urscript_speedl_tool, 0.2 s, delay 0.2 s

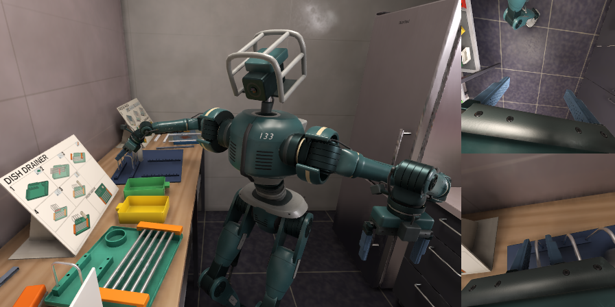R -558 498 1224, -70 71 -8, -15 -3 99, 30. L 389 432 484, 0 100 0, 100 0 -6, 110. Base. Camera 604, 1 35 93, 100 -3 0

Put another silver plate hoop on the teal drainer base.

speedl(in_tool([-0.034, -0.004, 0.036, 0.00, 0.00, 0.00]), a=5) # right
rq_move(186) # right
speedl(in_tool([0.000, 0.000, 0.000, 0.00, 0.00, 0.00]), a=5) # left
rq_move(0) # left
set_base([0.000, 0.000, 0.00])
